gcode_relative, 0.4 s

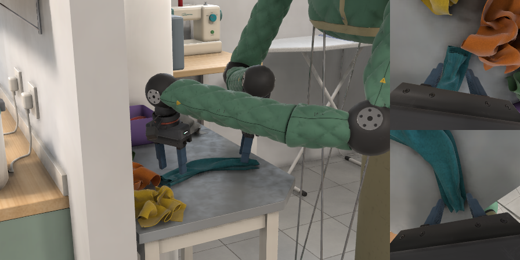R 440 -13 35, 16 -7 -98, -45 -89 0, 54. L 657 -10 39, -12 -6 -99, 48 -88 0, 56. Base. Camera 1179 1256 560, -40 -87 -30, -90 43 -2

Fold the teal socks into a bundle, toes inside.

T1 G91 G1 X-12.2 Y9.2 Z4.4 A-5.3 B-10.4 C0.5 S53.8
T2 G91 G1 X5.1 Y20.0 Z24.5 A0.4 B-0.6 C0.0 S55.8
